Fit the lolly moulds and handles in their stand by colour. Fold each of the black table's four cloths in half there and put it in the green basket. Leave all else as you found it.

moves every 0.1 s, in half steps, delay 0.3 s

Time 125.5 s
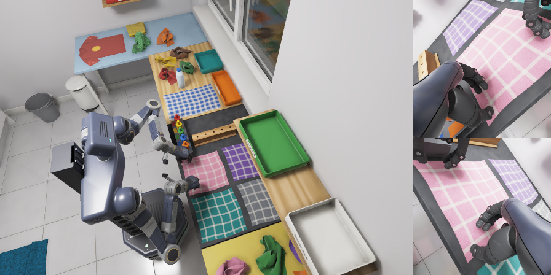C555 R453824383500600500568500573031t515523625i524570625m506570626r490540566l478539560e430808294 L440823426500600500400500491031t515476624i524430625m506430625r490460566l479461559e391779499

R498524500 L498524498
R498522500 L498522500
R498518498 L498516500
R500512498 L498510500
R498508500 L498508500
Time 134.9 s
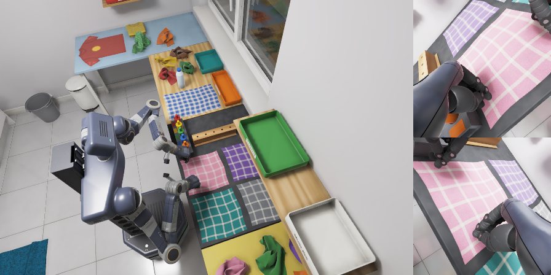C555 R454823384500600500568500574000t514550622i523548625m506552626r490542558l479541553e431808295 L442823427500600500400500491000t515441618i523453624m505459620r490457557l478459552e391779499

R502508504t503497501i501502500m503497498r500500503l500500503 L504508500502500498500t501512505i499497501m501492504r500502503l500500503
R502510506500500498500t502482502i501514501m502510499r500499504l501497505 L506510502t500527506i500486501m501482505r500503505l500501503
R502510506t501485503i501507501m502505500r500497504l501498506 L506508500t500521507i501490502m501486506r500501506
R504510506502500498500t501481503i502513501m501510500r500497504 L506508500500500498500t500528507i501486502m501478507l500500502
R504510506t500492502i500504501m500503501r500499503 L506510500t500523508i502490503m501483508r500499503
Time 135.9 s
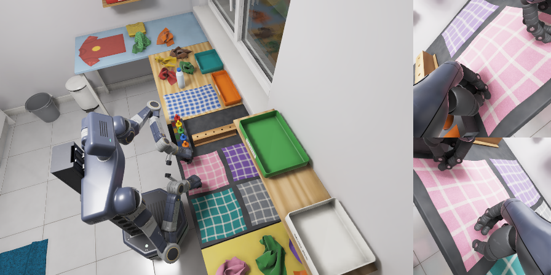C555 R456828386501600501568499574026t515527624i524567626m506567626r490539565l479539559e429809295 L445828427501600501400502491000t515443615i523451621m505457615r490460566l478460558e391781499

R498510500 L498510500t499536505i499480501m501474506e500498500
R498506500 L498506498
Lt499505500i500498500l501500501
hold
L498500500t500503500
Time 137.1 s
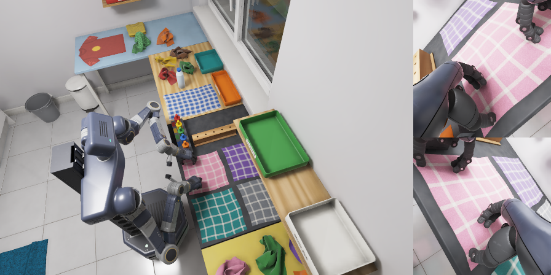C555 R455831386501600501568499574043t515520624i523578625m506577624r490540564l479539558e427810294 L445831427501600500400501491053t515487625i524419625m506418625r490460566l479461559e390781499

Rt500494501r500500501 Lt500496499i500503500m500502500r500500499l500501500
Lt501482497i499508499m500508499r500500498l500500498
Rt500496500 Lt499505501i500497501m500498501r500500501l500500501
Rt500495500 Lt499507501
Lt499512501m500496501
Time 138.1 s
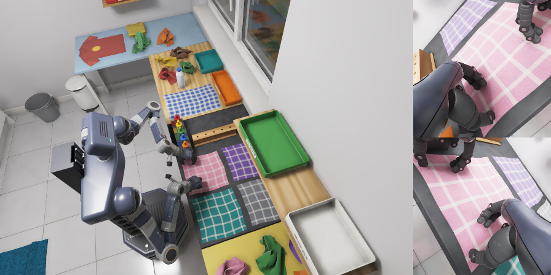C555 R456831386501600501568499574049t515515624i524579625m506579625r490540566l479539560e427810294 L445831427501600500400502491049t515485624i523421626m506421625r490460566l479461560e390781499

R500500500t500500501i500500501m500499500r500500501l500500501 Lt503467493i499515497m500514496r500500497
Rt501509499i500495500m500496500r500500499l500500499 Lt504464490i499516497m500516495r500500497l501500497
Rt500499500i500499500m500499501r500500501l500500501 Lt499510502i501496501m500497502r500500502l500500501
Lr500500502
Rt500498500i500501500
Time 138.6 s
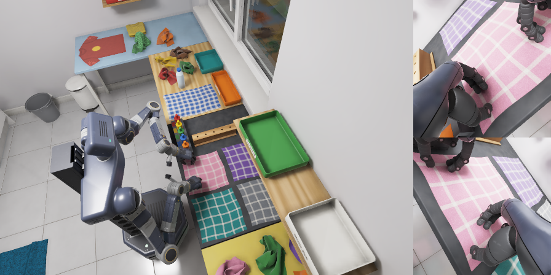C555 R455831386501600501568499574039t515521624i523575626m506575624r490540565l479539559e427810294 L445831427501600501400501491016t516464621i523433624m506432623r490460564l479461558e390781499

Lr500500501
Rt499498501 Lt500507501
Lt500507501
Rt499498501 Lt500507501
R498500498500500498500t499497500 Lt500507500
Rt500502500i500499500m500499500 Lt500505500i500502500m500501500
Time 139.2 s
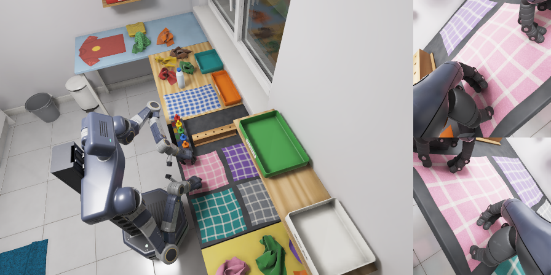C555 R456831386501600501568499574038t515521624i523573625m506574625r490540566l478539560e427810294 L445831427502600500400502491036t515477624i524426625m506427626r490460566l478461559e390781499

Rt500508498i500496499m500496499r500500499l501500499
Rt500503500i500499500m500499500r500500499l501500500
Rt499500500m500499500r499500500 Lt500496500i499503500m500503499r500500499
Rt499496501r500500501 Lt501487498i499507499m500507498r500500497l501500498
Lt501481496i499509498m500509497
Rt499496500 Lt501486497m500506498r500500497l501499497
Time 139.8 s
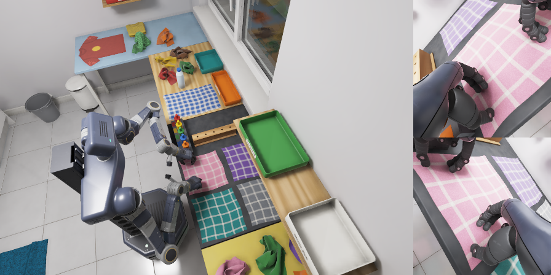C555 R455831386502600501568498573031t515525624i523571625m506572625r490540566l479539559e427810294 L445831427501600501400502491036t515479624i524428625m506427625r490460566l478461559e390781499

Lt499509502i501494501m500494502r500500502l500500502
Rt499496500 Lt499515503r500500502l500500502
Rt500496500
Rt500494501i500502500m500502500 Lt500508501i500495500r500500501
R500488500 L500488500t500508501i500495500m500497500
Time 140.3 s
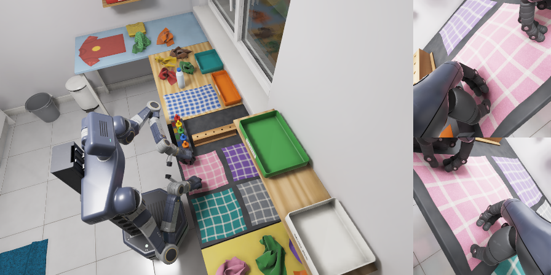C555 R456831386502600501568498573034t515523624i523572625m506572625r490540566l479539560e427810294 L445831427501600501400501491015t516465622i523435624m506435623r490460563l479460557e390781499

R504474502t500493501i500504500m500504500 L504474500i500497500m500498500
R512474503500502500500t500494500i500506500m500507500 L510474504500498500500t500509500i500493500m500492500
R522482507t500499499i500503500m500503500 L518480507t500501500i500498500m500497500
R530490509500502500500t500493499i500509500m500510500 L526490509500498500500t500508500i500491500m500490500
R533496510500502500500t500499500i500503500m500503500 L530496509500496500500t500501500i500498500m500498500
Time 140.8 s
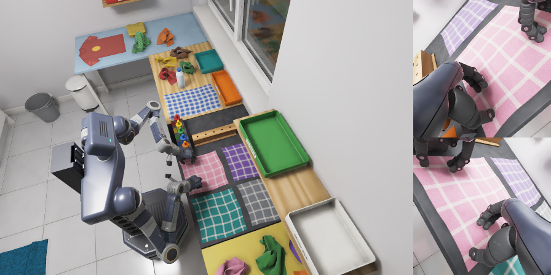C555 R456828386502600501568498573043t515516625i524574625m506574625r490540566l479539560e429810295 L445828427502600501400502491041t515482625i524425625m506426625r490460566l479460559e391780499

R533498510500504500500t500491500i500510500m500510500 L530498509500496500500t500510500i500490500m500490500e512492497
R534498508t500498500i500502500m500502500 L528498509500496500500t500502500i500498500m500498500e512492497
R534498508500502500500t500490500i500510500m500510500 L529500511500496500500t500510500i500490500m500490500e510496498
R534500508500504500500t500497500i500503500m500503500 L529500511500496500500t500503500i500497500m500497500e510498496
R532500508t500490500i500510500m500510500 L528500509500496500500t500511500i500489500m500489500e510498496
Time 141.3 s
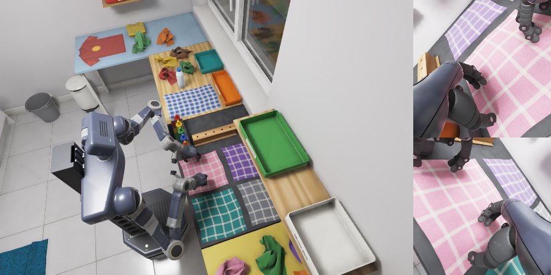C555 R464826388501600500570499572058t515510624i524583626m506584625r490540566l479539560e435808299 L453826429501600501401501488056t515489625i524418625m506418626r490460566l479460559e394779498

R530502509502502500500t500494500i500505500m500503500 L526502509t500506500i500494500m500496500e508498496
R520510507t500489500i500511500m500511500 L518510505500498498500t500512499i500489499m500489499e504504498
R508520502t501489499i500509500m500512500 L508518502t500511498i500492499m500488499
R500520500i500508498 L500518500
R498514500500502500500i500504499 L498514500i500495499m500494500
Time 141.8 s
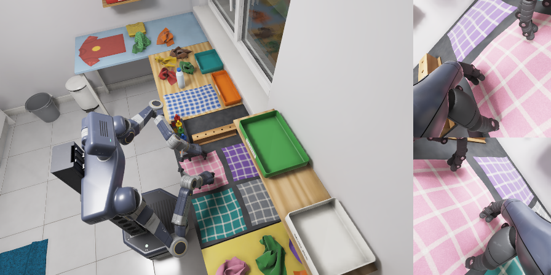C555 R474826391501600500571499570081t514499625i524595626m506594625r490540566l479539560e439805301 L461826432500600500401500485080t515501625i524405626m506406626r490460566l479460559e396778497

R498510500 L498512500
R498510500t500499500i500501500e500498496 L498510500
Re500496496
hold
hold
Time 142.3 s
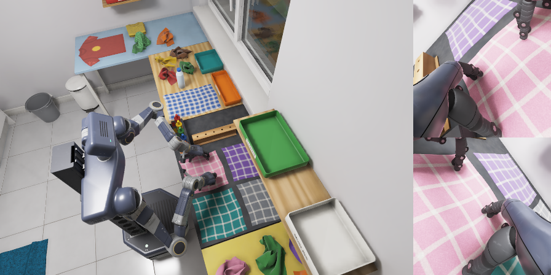C555 R475831392501600501572499569096t515488623i524606624m506606625r490540566l479539560e438807301 L462831432501600500401501484096t515512623i524395624m506394625r490460566l479460559e395780497

hold
Lt501501500
hold
Rt499500500
hold
Rt500506502i500497501m500497500r500500499 Lt500496501i500506502m500503500
Rt500521504i499490503m500489501r500500497l500500498 Lt500488503i499510503m500507501r500499498l500500499
Rt501535504i499483504m500482501l500500497 Lt500480504i499513503m500511501r500500497l500500497
Rt501536503i499483503m500481500r500500497l501500497 Lt500480504i499512501m500511501
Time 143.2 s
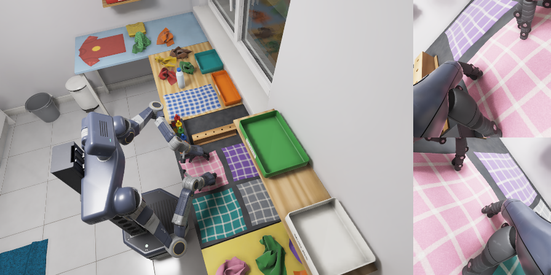C555 R475831392501600501572499569096t515488623i524606624m506606625r490540566l479539560e437807301 L462831432501600500401501485096t515512623i524395624m506393625r490460566l479460559e395780497

Rt501521502i500491501m500490500r500500497l501501497 Lt500489502i500506500m500506500r500500497
Rt501508499i500498499m500499499r500500497 L502504500t500496501m500501500r500500497l501499498
Rt501500499i501503499m500504500r500500497l500500498 Lt501499500i501498499l501499498
Rt500497499i500504499m500504500r500500497l500500498 Lt501500500m500498500r500500497l501499498
Rt500497499i500504499m500504500r500500499 Lt501500500i500498500r500500499l500500499
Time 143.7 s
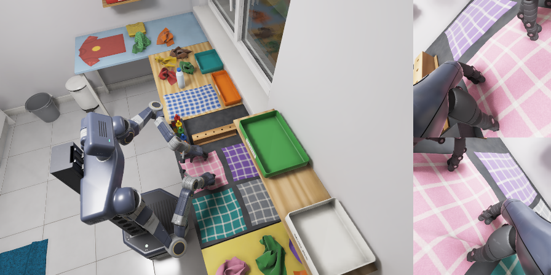C555 R474831391500600500572500569062t515510627i523587628m506587626r490540562l479539556e438806301 L461831432501600500401501485077t514500626i523410627m506405626r490460562l479460556e395780497

Rt500493499i500506499m500506500r500500502l500500501 Lt501502500i500495500m500495500r500500502l500500501
Rt500488499i501509499m500508500l500499504 L500504500500500500500t501504499i500492500m500494500r500500504
Rt500487499i501508499m500508500r499501505l500499503 Lt501505499i500492499r500501504l501502503
Rt500485498 Lt501506498m500493499r500500502l501502503
Rt500488497r500501503l500500502 Lm500491499r500500502
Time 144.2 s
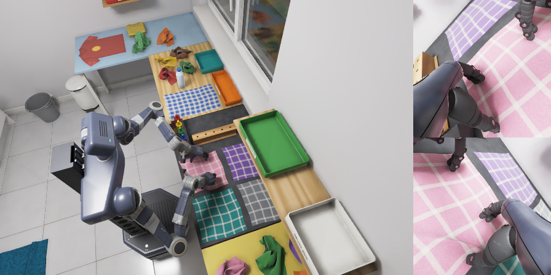C555 R475831392500600500572500569074t515505626i523594626m506595626r491540561l479539555e438806301 L462831432501600500401501485082t514503626i524405626m507405626r490460561l479460555e396780497

Rt500490497r500500502 Lt500504499m500490499l500500502
Rt501493498 Lm500492499r500500502
Rl500500501 L498502500t500503500
Rt500501501 Lm499498500l500500501
Rt500510503i499498501m500497500 Lt500495501i500503501m500504501
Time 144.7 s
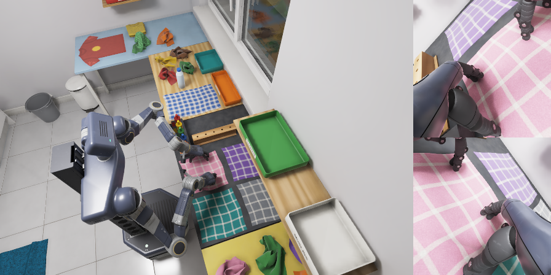C555 R475831392501600500572499569096t515489623i524601626m506601626r490541566l478539559e438807301 L462831432501600500401501484095t515508624i524399625m507398625r491460565l479461558e396780497

Rt500525505i499490502m500490500r500500498l501501498 Lt501479503i499510502m500513501r499499498l500499499
Rt501538503i499483502m499483499r500500497 Lt501465503i499517503m500520501r500500497l501500497
Rt501540501i499483501m499483499l501501497 Lt501461501i499519502m500520500
Rt502533498i499487500m500489499r500500497l501501498 Lt502466497i499515500m500514499r500500497l501500497
Rt502525496i500492499m500493500r500500497l501500498 Lt502474495i500511499m500508499r500500497
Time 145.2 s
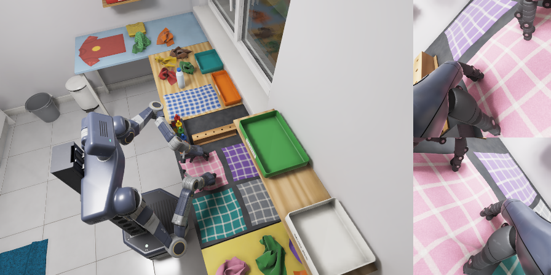C555 R475831391501600500572499569076t515500626i523592627m506592625r490541564l479539558e438807301 L462831432500600500401500485078t515499626i523406627m506405625r490460564l479461558e395780497

Rt501478497i501514498m501513501r500500502l500500502 Lt502485496i500505499m500503500l500500498
Rt500487498i501501498m500500501r500499503l500499504 Lt501484493i500518495m500516497r500500497l500500498
Rt500480497i501507498m500507500 Lt500493497i500517496m500516498l500500498
Rt499479497i500505499m500505500r500500502 Lt500499499i500513497m500511499r500500497l500499498
Rt499478497m500508500 Lt499507502i500504500m500502501r500499498l500499498
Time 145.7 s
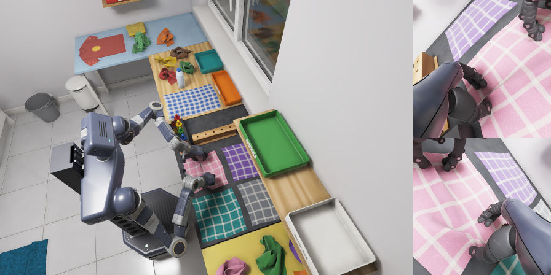C555 R475831392500600500572499569059t516514626i523588626m506588626r490540564l479539558e438806301 L462831432501600500401501485027t516465622i523423626m506423624r491460561l479461554e395780497

Rt499482497m500508500 Li500501501
Rt500498500m500507500 Lt499506502m500499501r499498500l500499499
R500502500t500507502m500506500 Lt500504501l500499501
Rt500509503m500505500 Lt500503501r499499502l500500502
Rt500506501m500506500 Lt500503501m500500501r500500503l500501503
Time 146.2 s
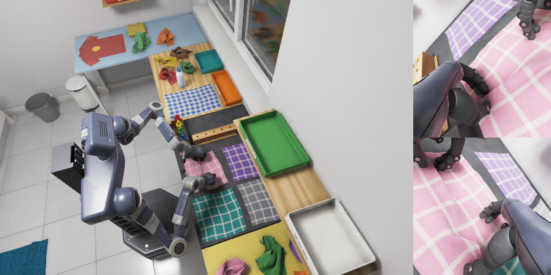C555 R475831391501600501572499569086t515491622i523593625m506591625r490540566l479539560e438807301 L462831432501600500401501484018t515467622i523433625m506433624r491460558l479460552e395780497

Rt500507501i500498500m500500501 Li500501500r500500502l500500502
Rt501515501i500494500m500492500r500500499l500500499 Lt500508501i500495501m500494501r500500502l500500502
Rt501529500i500487500m500485499r500500497l500500497 Lt500518501i501484501m500484501r500500502l500500502
Rt502540496i499482500m500479497l501500497 Lt500525501i500477500m500478500
Rt502534496i499485499m500484498r500500497 Lt500524500i501476500m500480500r500500502l500500502
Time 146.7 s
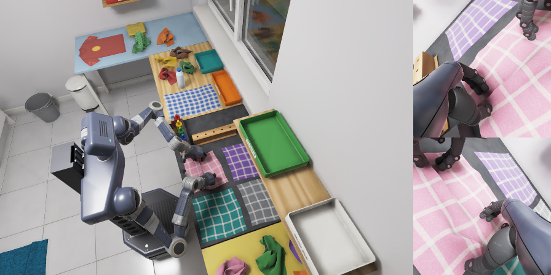C555 R475831391501600501572499569080t515498624i523592625m506594625r490540566l479539560e437807301 L462831432501600500401501484022t515471624i523433625m506433625r490459560l478460555e395780497

Rt502521496i500489499m500489499r500500497l501501497 Lt500519499i500481499m500485499r500500502
Rt500504499i500491499m500491500 Lt500517499i500494500m500494500r500500502l500500502
Rt499496502m500494501r500500497 Lt500516498i500501500r500500502
Rt499494502i500495500m500497501r500501497l500500498 Lt500514498
Ri500495500m500499501l500500498 Lm500501500r500501501l501501501
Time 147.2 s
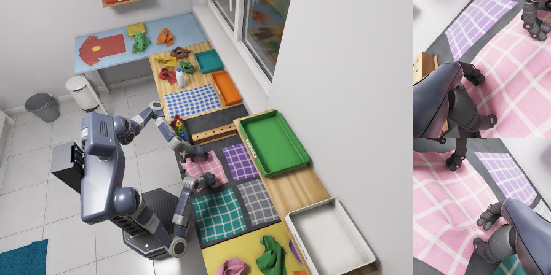C555 R475831392501600501572499569022t517535621i523573625m506571623r490540561l479540555e438807301 L462831432501600500401501484070t515492624i524406625m506408625r490459564l478460557e395780497

Rm500499501l500501498 Lt500491501i500503500m500505500
Rt500497501r499501500l500501500 Lt501474501i499509501m500511500r500500498l501500498
Rt500497501i500497500l500500501 Lt502461497i499516500m499517498r500500497
Rt500492501i500503500m500505500r500500502 Lt502460495i499516500m499518498
Rt500483502i501513501m500515501r500498503l501498503 Lt502468493i499516498m500514497r500500497l501500498
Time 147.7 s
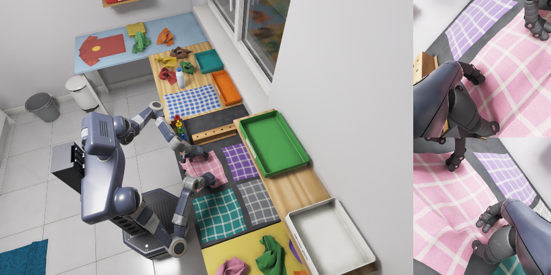C555 R475831392501600501572499569023t515530623i523570625m506566625r490541558l479541552e437807301 L462831432501600500401501484076t515500624i524410625m506408625r490460565l479461559e395780497

Rt500477501i500518500m500521501r500499506l500499506 Lt501487496i499515497m500512498r500500497l501499498
Rt499477501i500518500m500517500l500499505 Lt500502501i500512498m500507500l501499498
Rt499477500i500513499 Lt499508503i500507499m500503501r500500497l500500498
Rt499480499i500504499r500500502 Lt499509503m500500502l500500498
Rt500483499 Lt499507503i500502501r500499497l500500498
